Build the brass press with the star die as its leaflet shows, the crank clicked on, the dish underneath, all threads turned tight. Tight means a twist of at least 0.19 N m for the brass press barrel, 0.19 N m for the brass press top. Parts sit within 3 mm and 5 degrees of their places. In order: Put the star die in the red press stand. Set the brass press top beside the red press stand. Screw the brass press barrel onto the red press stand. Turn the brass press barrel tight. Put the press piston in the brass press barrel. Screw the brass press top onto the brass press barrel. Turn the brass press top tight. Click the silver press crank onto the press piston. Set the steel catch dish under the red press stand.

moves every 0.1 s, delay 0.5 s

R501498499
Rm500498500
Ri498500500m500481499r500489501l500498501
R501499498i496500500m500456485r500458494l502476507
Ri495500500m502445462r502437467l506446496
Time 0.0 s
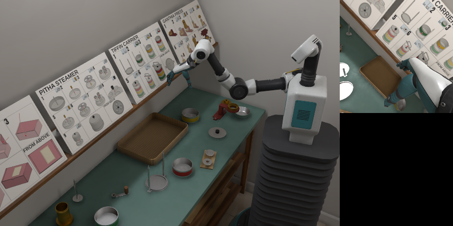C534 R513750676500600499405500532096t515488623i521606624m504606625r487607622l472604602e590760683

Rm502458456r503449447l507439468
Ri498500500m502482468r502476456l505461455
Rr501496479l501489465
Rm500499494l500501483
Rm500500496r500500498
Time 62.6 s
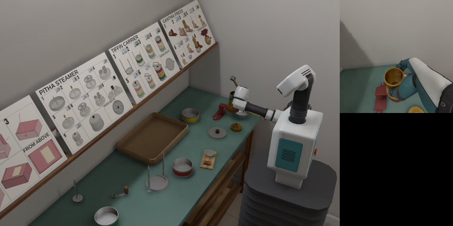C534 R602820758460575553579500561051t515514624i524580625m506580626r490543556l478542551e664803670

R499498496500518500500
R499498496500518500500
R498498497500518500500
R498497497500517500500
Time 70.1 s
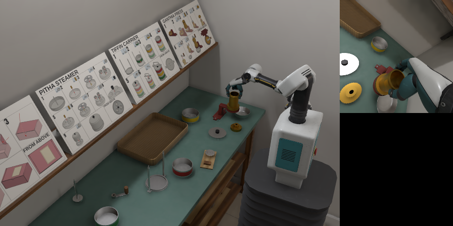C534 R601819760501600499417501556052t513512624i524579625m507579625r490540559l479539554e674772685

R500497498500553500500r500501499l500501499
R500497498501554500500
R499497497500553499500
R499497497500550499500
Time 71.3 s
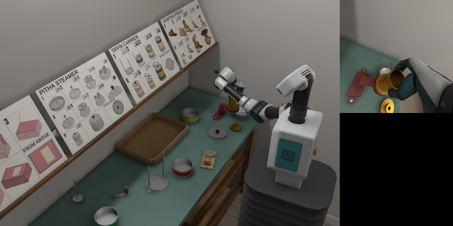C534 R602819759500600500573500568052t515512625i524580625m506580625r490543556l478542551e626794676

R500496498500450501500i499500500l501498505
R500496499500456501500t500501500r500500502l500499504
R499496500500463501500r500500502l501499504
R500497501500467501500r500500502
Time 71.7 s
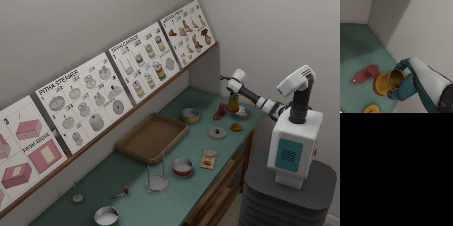C534 R602819759501600500509500600064t516506625i524585625m506585626r490541557l478542552e653795679

R501497501500468501500r500500502
R501498500500467500500r500500502
R501499499500466500500
R500499498500468500500
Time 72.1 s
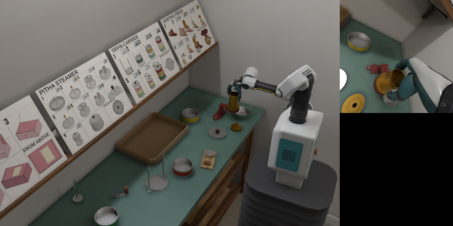C534 R602819759501600500440501580068t515505625i524588625m506588626r490540562l479539557e675773684

R499498497500476500500
R499498497500484500500
R501498498500489500500
R502498498500490500500
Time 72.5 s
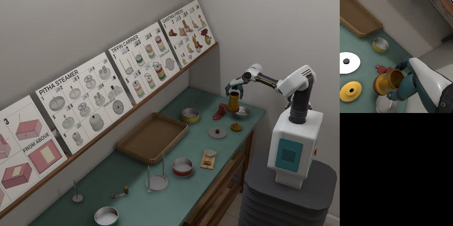C534 R602819759501600500409500542067t515505625i524588625m506588626r490540565l479539559e671774686

R501498498501490499500
R501498498501489499500
R501498498500489500500
R501498499500490500500
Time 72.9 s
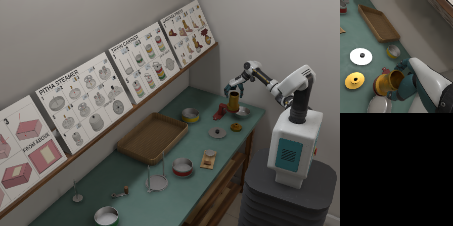C534 R601819759500600499400500506067t515505625i524588625m506588626r490540566l479539559e657777687

R501498499501490500500
R500497496500492500500t500510500i500489500m500489500
R500497494500498499500t500511500i500488500m500488500
R501498494500502499500t500510500i500488500m500488500
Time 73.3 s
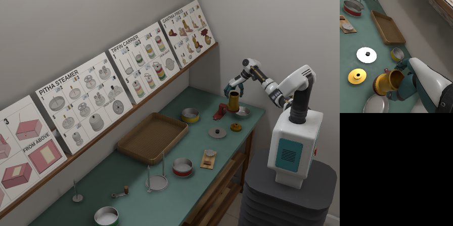C534 R601819759500600500400500490067t515505625i524588625m506588626r490540566l479539559e648776689

Rt500502500i500501500m500501500
Rt502511499i500497499m500498498r500500498l500500498
Rt503519498i499493499m500494498r500500497
Rt503521497i499490499m500491497l501500497
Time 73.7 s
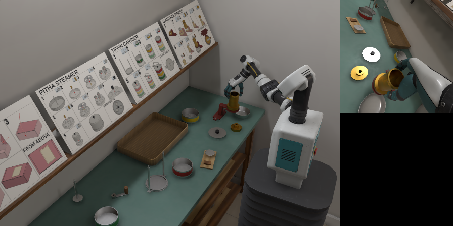C534 R601819760499600500403499476064t515507625i524586625m506586626r490540566l479539559e635766691

R501498496501504500500t503522496i499487498m500488497r500500497
R501498496501510500500i499486498r500500497l501501497
R501497496500515500500m500488498
R501497496500517501500i498488499r500500497l500500498
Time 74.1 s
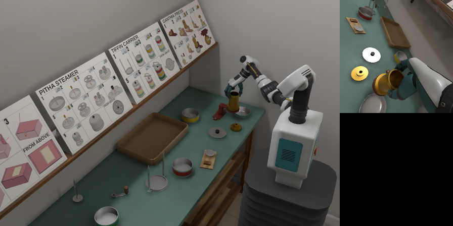C534 R601819760500600499403500478054t514511625i524581625m506580626r490540565l479539559e637769690

R501497496500517501500m500489498l500500498
R501497497500517500500t505523497r500501497l500500498
R501497497500519500500
R501497497500525500500
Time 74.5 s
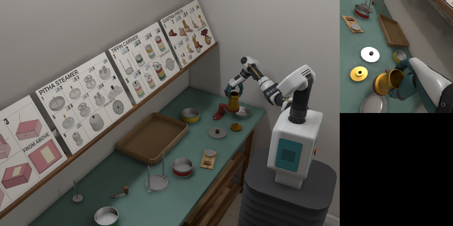C534 R601819760501600500401501484052t514512624i524580625m506579625r490540562l479539556e644774689

R501497497500531500500r499501499l500501499
R501497497500534500500
R500498496500534501500
R500497496500533501500i499487498r500501499l500501499
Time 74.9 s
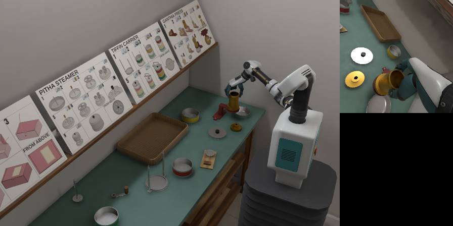C534 R601819760500600500400500509052t513512624i524579625m506579625r490540558l479540553e658777687

R500497496500533500500
R499498497500539500500t507521497m500487497r500501499
R499498497500547500500
R500498498500551500500
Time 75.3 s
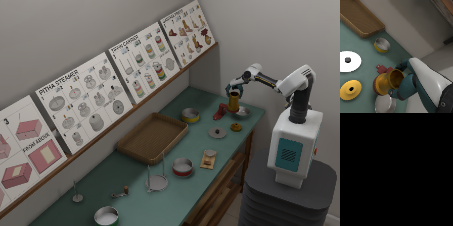C534 R602819760501600500413501549052t514513624i523580625m506579625r490542557l479541552e672773685

R499498498500553500500
R498497498500554500500
R498497498500554499500
R498497498500552499500t502522496m500489497
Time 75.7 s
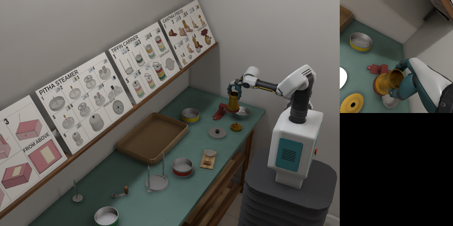C534 R602819760500600500449500586052t513513624i524580625m506580625r490542556l478542551e674776684

R497497498500549499500
R498497498500530499500t501513499i499493499m500494499
R498497498500493499500t501501500i500499500m500499500
R499497499500464500500t502498500i500502500m500501500
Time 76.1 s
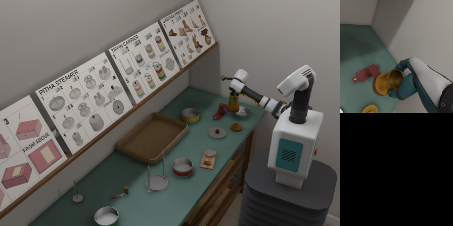C534 R602819759499600500523501597052t517512625i524580625m506579625r490543556l478542551e649796678

R500497499500451501500t502496500i500503500m500503500
R500497499500447501500t501493500i500507500m501508500r500499502l500499501
R500497499500446500500t499494500i500507500r500499504l500498504
R499497498500446500500t499497500i500504500l500499503
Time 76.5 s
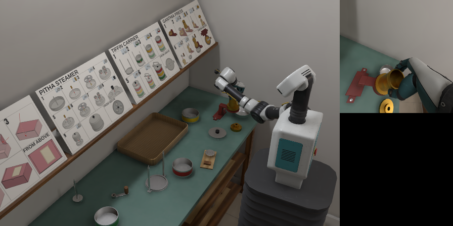C534 R602819759500600500576500564052t515513624i524580625m505579625r490543556l478542551e624793676

R499497498500449501500t499500500r500499506l501499505
R499496498500452501500
R500495500500457501500r500499505l500500503
R500496501500464502500r500500502l500500502
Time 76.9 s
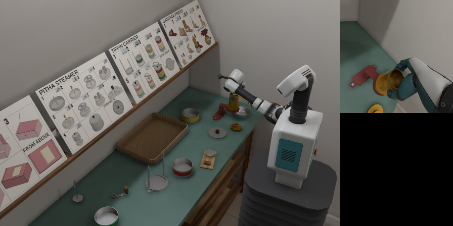C534 R602819759500600500523500597060t517508625i524584625m505583625r490542556l478542551e648797678

R500497502500468501500r500500502l500500502
R501497501500468501500
R501498500500466500500
R501498499501466500500l501499501
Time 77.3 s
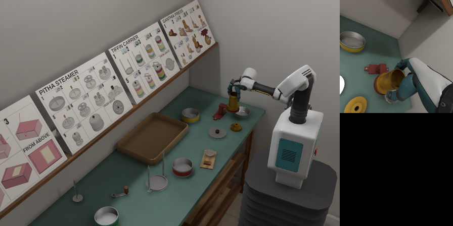C534 R601819759501600500449501586068t516505625i524588625m506588625r490541563l479540556e674777683

R499498498500470500500
R499498497500480500500
R499498497500486500500
R502498498501489500500
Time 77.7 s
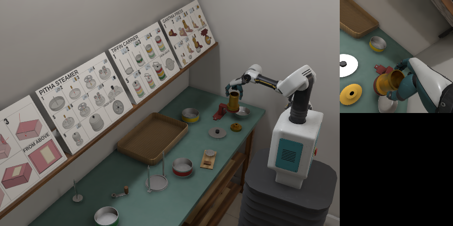C534 R601819759500600499413501550068t516506625i524588625m506588625r490541565l478540559e673773685

R502498498501490500500
R502498498500490499500
R500498498500490500500
R500498498500490500500
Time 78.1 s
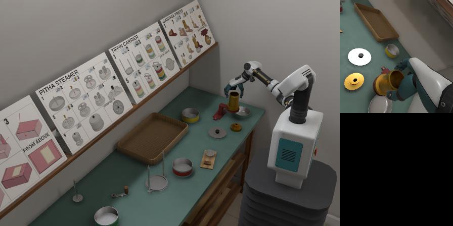C534 R601819759500600499401500510068t516506625i524588625m506588625r490540566l479539560e658777687

R502498499501490499500
R501498498501490500500
R500498496500493500500t499511500i500488500m500488500
R500497495500498500500
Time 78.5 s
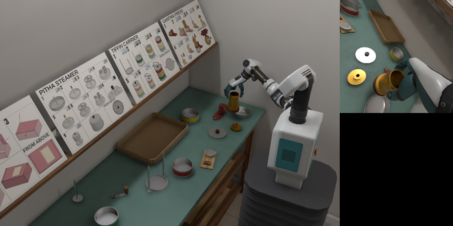C534 R602819759500600500400500494068t516506625i524588625m506588625r490540566l479539560e650776688

R502497496500506499500t500511500i500488500m500488500
R503498496500512499500t500502500i500501500m500501500
R502498496500515500500t501511499i499496500m500497499r500500498l500501498
R502498496500517500500t503519497i499492499m500493497r500500497l500500497
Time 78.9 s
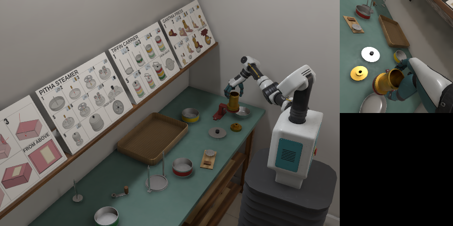C534 R602819760500600500402500479068t516506625i524588625m506588625r490540566l479539560e638770690

R501498496500517500500t504520497i499490499m500490497l501500497
R500497496500517500500t504522496i499486498m500487497r500500497l501500497
R500497496500519501500r500500497
R501497496500525501500l500500498
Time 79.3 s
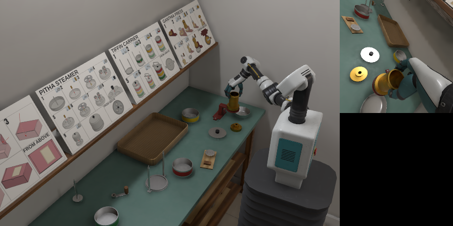C534 R601819760500600500401500484054t514511625i524580626m506579626r490540566l479539560e643773689

R501497496500531500500t505523496r500500497l500500498
R500497496500534500500
R500497496500534500500r500501497l500501498
R499497496500534501500
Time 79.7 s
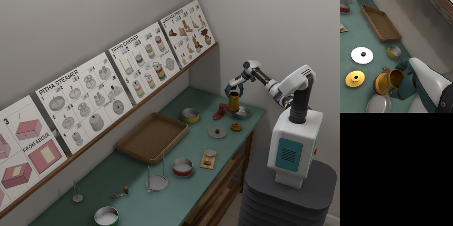C534 R602819760501600500400501509052t513513624i524580626m506580625r490540563l479539556e657778687

R499497496500534501500
R499497496500539500500t506522496r499501498l500501499
R499497496500546500500
R499497497500550500500
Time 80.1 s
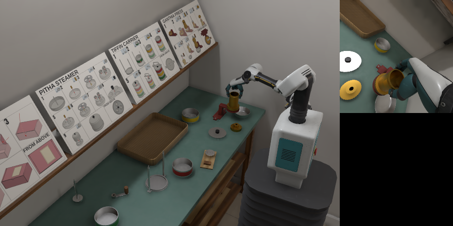C534 R602819760501600500413501549051t513513624i524580625m506579625r490540559l479539554e672773685

R498497497500553500500r500502499l500501499
R498497498500554500500
R498497498500554500500
R497497497500552499500
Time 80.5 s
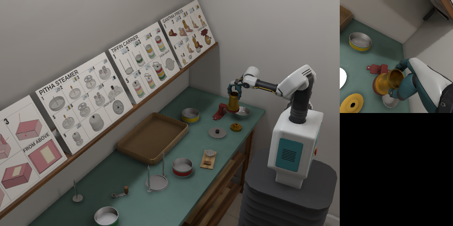C534 R602819760500600499450501586051t514513624i524580625m506579625r490541557l479540552e674776683

R497497498501548499500
R497497498501529499500t502513499i499493499m500494499
R498497498500493500500t501501500i500499500m500499500
R499497499500464501500t501498500i500502500m500501500
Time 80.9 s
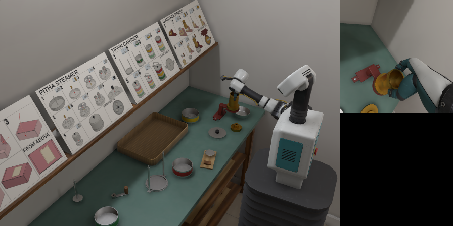C534 R602819760499600499523501597052t516512624i524579625m506578625r490543556l478542551e649796678

R500497500500451501500t501495500i500503500m500503500
R500497499500447500500t501492500i500507500m500508500r500499502l500499501
R499497498500446500500i500507500m501508500r500498504l500498504
R499497498500447501500t499497500i500504500m501505500r500496505l501497504
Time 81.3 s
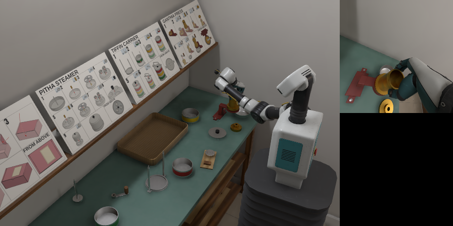C534 R602819759500600500576500565052t515513624i524580625m506579625r490543556l478542551e624793676

R499497498500449501500t499500500r500498506l501499505
R499497498500451501500t499501500r500500504
R500497498500457501500t500501500r500501503l501500503
R500496499500465502500r500500502l501499502
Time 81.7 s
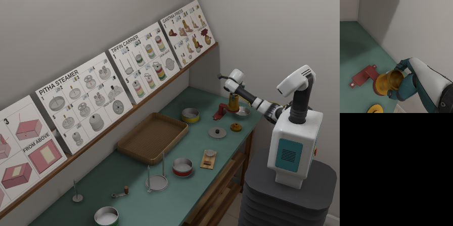C534 R602819760501600500523500597061t516508624i524584625m506583626r490543556l478542551e648797678

R500497500499467501500r500500502l500500502
R501497501500468500500r500500502
R500499500500466500500l500500501
R501498499500465500500
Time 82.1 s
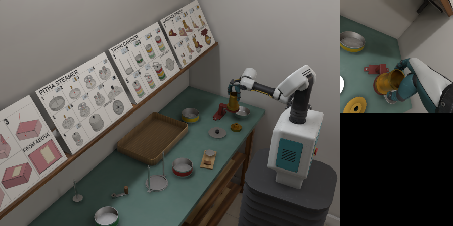C534 R601819759501600500448501586068t515505624i524588625m507588626r490540563l478539557e673777683

R499498497500471501500
R499498497501480500500
R500499498501486500500
R502498498500489500500
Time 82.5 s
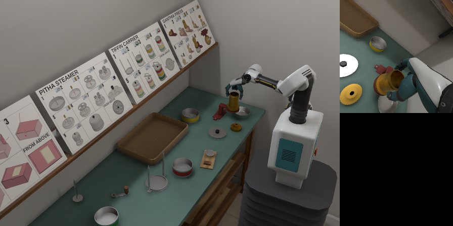C534 R602819759500600500413501550068t515505624i524588625m507588626r490540565l479539559e673773685

R502498498500490499500
R501498498500490499500
R500498498500490500500
R500498498501490500500
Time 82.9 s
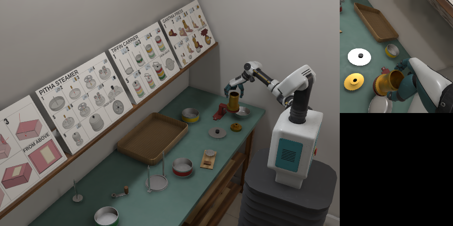C534 R601819759500600500401500510068t515505624i524588625m507588626r490540566l479539560e659777687

R501498498501490500500
R502498499501490500500
R501497496500492500500t500510500i500491500m500490500
R500497494500498499500t500513500i500488500m500488500
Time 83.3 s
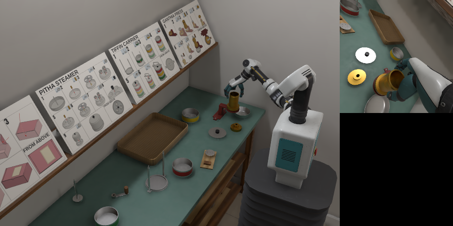C534 R601819760500600499400500494068t515505624i524588625m507588626r490540566l479539560e649776688

R501498494500502499500t500512500i500488500m500488500
Rt500502500i500501500m500501499
Rt502510499i499498499m499498498r500500498l500500498
Rt503519498i499494499m499494498r500500497l501500497
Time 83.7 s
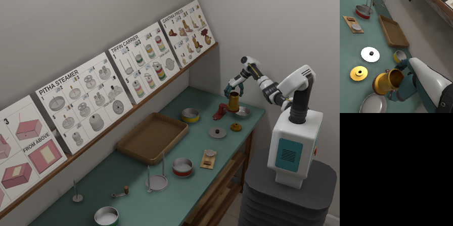C534 R602819761500600500402500479068t515505624i524588625m507588626r490540566l479539560e638769690

Rt503521497i499491499m500491498
R501497497500503500500t503522497i499488499m500488498r500500497l501501497
R501498497500509500500i499487499r500500497
R501498496501514500500l500500498
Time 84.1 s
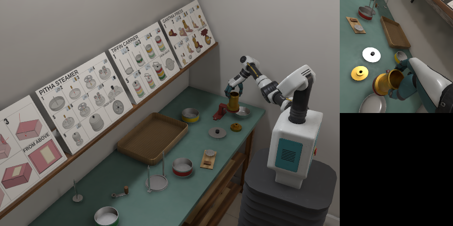C534 R601819760500600500403500478053t514511624i524580626m507580626r490540566l479539560e638770690

R501497496501516500500t502523496i499489499r500500497l500500498
R501498496500517501500
R501498496500517501500t504523496r500501497l500501498
R501497497500518500500
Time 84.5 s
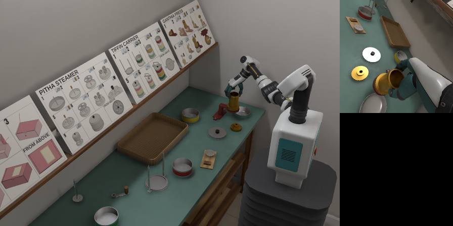C534 R601819760500600499402500479052t514514624i523581625m506580625r490540563l479539556e638770690

R501497497500524500500
R501498497500530500500t506523496r499501498l500501499
R501498497500534500500
R500498497500534501500
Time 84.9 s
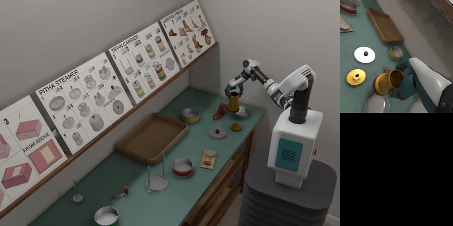C534 R601819760500600500400500501051t513513624i523580625m506579625r490540559l479540554e654777688

R499497497500533501500
R499497497500534500500
R499498497500538500500
R499498497500545500500
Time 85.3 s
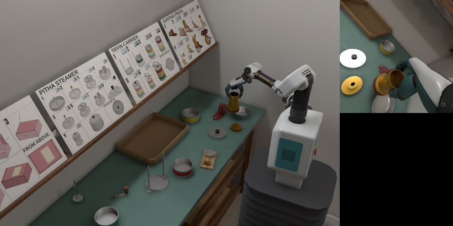C534 R602819760501600500406501535051t513514624i523580625m506579625r490541557l478541552e669775686

R499498498501550500500
R499498498501553500500
R499498498500554500500
R499498499500554499500
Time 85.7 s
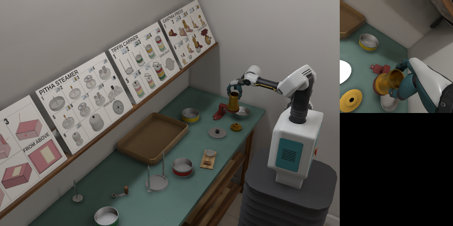C534 R602819760500600499434501575051t513514624i523580626m506580625r490542556l478541551e676772684

R498497499500552499500
R498497498500549499500
R498497498500536499500t503515498i499492499m500493498r500501500
R499497499500500499500t501503500i500498500m500498500r500501500
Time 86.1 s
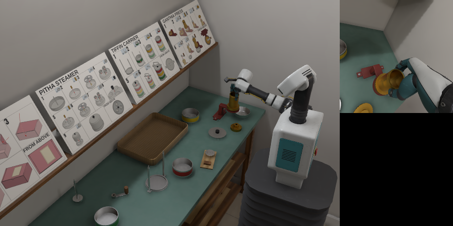C534 R602819759499600500499500600051t515514624i523581626m506580625r490542556l478541551e659792680

R500497499500469500500t500498500i500501500m500501500r500499500
R500497500500453500500t501496500i500503500m500503500r500499500
R500497500500448500500t501493500i500506500m500506500r500499501l500500501
R500497499500446500500t500493500i500508500m501508500r500500502
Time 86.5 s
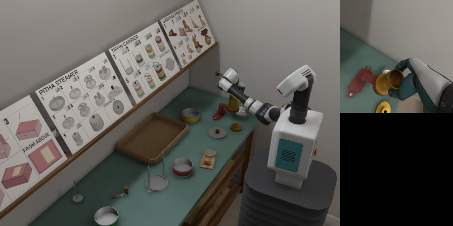C534 R602819759499600500569500573051t515513624i523580626m506579625r490542556l478541551e628795676

R500497498500446500500t500496500i500504500m501505500r500499506l501498505
R499497497500448501500r500499504l500499504
R499497497499450501500l500499502
R500496499500455501500r500500502l500500502
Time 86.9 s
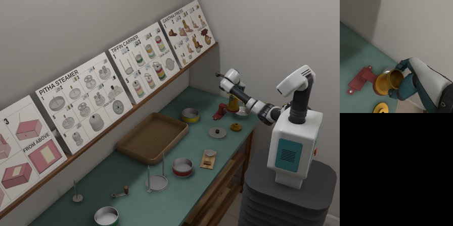C534 R602819759500600500545500589056t515511624i523582626m506581625r490541557l478541552e638797677

R500496501500463501500
R501497501500467501500t500501500r500500502
R501497501500468501500r500500502l501500502
R501497501501467500500r500500502
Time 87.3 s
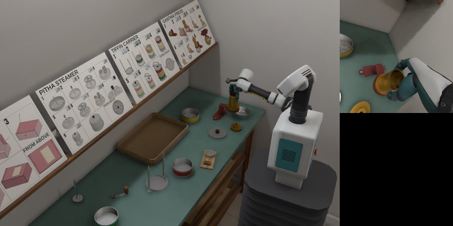C534 R601819759501600500469500595068t515505624i523589626m507588625r490540561l478540556e669784682

R500498499500466500500r500500502
R500498498500469500500l500499501
R499498497500478501500
R500498497501486500500
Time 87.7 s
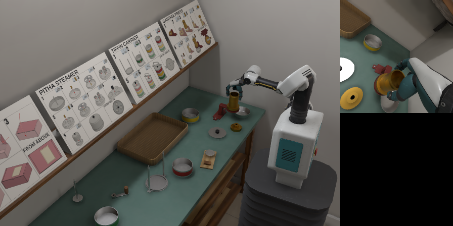C534 R601819759501600499421501561068t515505624i523588626m507588625r490540563l478540557e675771685

R501498498501490499500
R501498498500490499500
R501498498500490500500
R501498498500490500500
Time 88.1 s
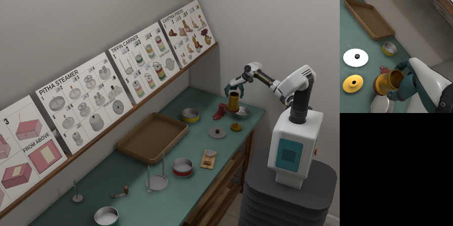C534 R602819759500600499402500518067t515506624i523588626m507588625r490540566l479539559e662777687

R501498498500491500500
R501498498500491500500
R502498499501491500500
R501498498501490500500t500504500i501497500m500496500
